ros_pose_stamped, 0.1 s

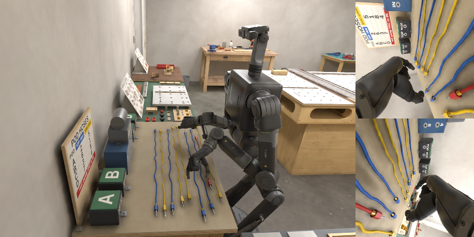R 275 -229 78, -1 -77 -64, 100 -1 0, 44, tips 15 5 122, 15 85 120, 6 44 74, -10 40 66, -21 39 60. L 278 248 77, 0 77 -64, -100 0 0, 46, tips 15 -7 122, 15 -92 126, 6 -44 74, -10 -40 66, -21 -39 60. Base. Camera 483 1093 784, -10 -90 -43, -99 9 5
right_pose: {position: {x: 0.2746, y: -0.2293, z: 0.0777}, orientation: {x: 0.642, y: 0.637, z: -0.304, w: 0.299}}
right_gripper: {position: 0.0442}
right_thumb: {thumb_x: 0.0151, thumb_y: 0.0053, thumb_z: 0.1223}
right_index: {index_x: 0.0154, index_y: 0.0854, index_z: 0.1196}
right_middle: {middle_x: 0.0061, middle_y: 0.0436, middle_z: 0.0741}
right_ring: {ring_x: -0.0099, ring_y: 0.0401, ring_z: 0.0660}
right_little: {little_x: -0.0210, little_y: 0.0388, little_z: 0.0599}
left_pose: {position: {x: 0.2784, y: 0.2485, z: 0.0775}, orientation: {x: -0.640, y: 0.639, z: 0.302, w: 0.301}}
left_gripper: {position: 0.0463}
left_thumb: {thumb_x: 0.0152, thumb_y: -0.0065, thumb_z: 0.1216}
left_index: {index_x: 0.0153, index_y: -0.0920, index_z: 0.1259}
left_middle: {middle_x: 0.0064, middle_y: -0.0437, middle_z: 0.0742}
left_ring: {ring_x: -0.0097, ring_y: -0.0404, ring_z: 0.0663}
left_little: {little_x: -0.0210, little_y: -0.0387, little_z: 0.0600}
base: {forward: 0.0000, left: 0.0000, turn_left: 0.000}

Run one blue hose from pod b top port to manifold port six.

right_pose: {position: {x: 0.3121, y: -0.2463, z: 0.0810}, orientation: {x: 0.644, y: 0.638, z: -0.301, w: 0.297}}
right_gripper: {position: 0.0301}
right_thumb: {thumb_x: 0.0161, thumb_y: 0.0152, thumb_z: 0.1071}
right_index: {index_x: 0.0164, index_y: 0.0741, index_z: 0.1073}
right_middle: {middle_x: 0.0060, middle_y: 0.0436, middle_z: 0.0742}
right_ring: {ring_x: -0.0099, ring_y: 0.0401, ring_z: 0.0656}
right_little: {little_x: -0.0216, little_y: 0.0390, little_z: 0.0594}
left_pose: {position: {x: 0.3139, y: 0.2712, z: 0.0814}, orientation: {x: -0.641, y: 0.640, z: 0.300, w: 0.299}}
left_gripper: {position: 0.0333}
left_thumb: {thumb_x: 0.0162, thumb_y: -0.0166, thumb_z: 0.1068}
left_index: {index_x: 0.0153, index_y: -0.0823, index_z: 0.1131}
left_middle: {middle_x: 0.0064, middle_y: -0.0437, middle_z: 0.0743}
left_ring: {ring_x: -0.0098, ring_y: -0.0405, ring_z: 0.0663}
left_little: {little_x: -0.0207, little_y: -0.0386, little_z: 0.0600}
base: {forward: -0.0001, left: -0.0001, turn_left: 0.000}
